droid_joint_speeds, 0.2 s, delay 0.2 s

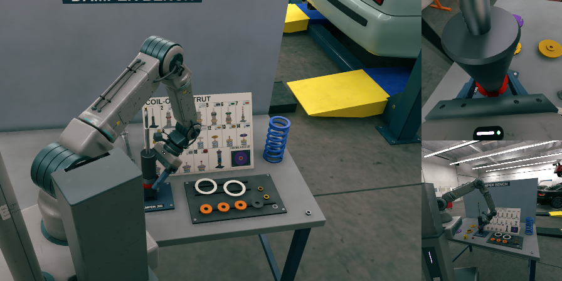R joints 71 61 2 100 14 63 8, 230 -311 95, 0 71 -71, 100 0 0, 69. Torso joints 590. Base. Camera -647 177 1053, 60 -51 -62, -61 -79 6

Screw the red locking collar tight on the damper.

[0.26, -0.06, 0.05, 0.24, 0.46, -0.26, 0.08, 0.46, 0.000, 0.000, 0.000, 0.00]
